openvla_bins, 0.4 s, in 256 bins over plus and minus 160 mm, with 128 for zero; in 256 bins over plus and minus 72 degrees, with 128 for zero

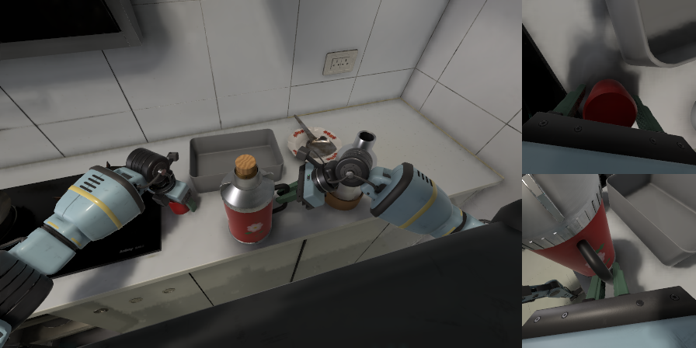R 56 61 620, -70 37 62, 18 -75 64, 14. L -250 91 708, 7 53 84, 93 27 -25, 80. Base. Head -16 49. Camera 610, 0 -65 -76

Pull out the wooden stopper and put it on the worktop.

128 128 128 128 128 128 0 128 120 117 128 128 128 187 128 128 128 128 128
